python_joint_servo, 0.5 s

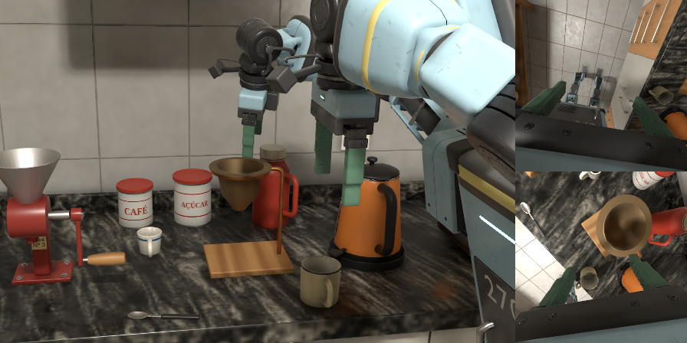R joints 6 113 27 97 -79 105 -146, 383 -541 1222, 0 -24 -97, -34 -91 22, 88. L joints 149 1 -90 77 -49 99 -100, 360 -64 1301, 0 0 -100, 0 -100 0, 110. Torso joints 476. Camera 604 667 1561, -18 -93 -31, -98 18 3
right.servo_j([0.106, 1.976, 0.468, 1.688, -1.371, 1.831, -2.555])
right.gripper.move(0.088)
left.servo_j([2.601, 0.016, -1.573, 1.344, -0.851, 1.730, -1.752])
left.gripper.move(0.110)
torso.move(0.476)

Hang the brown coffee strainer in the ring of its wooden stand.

finish()
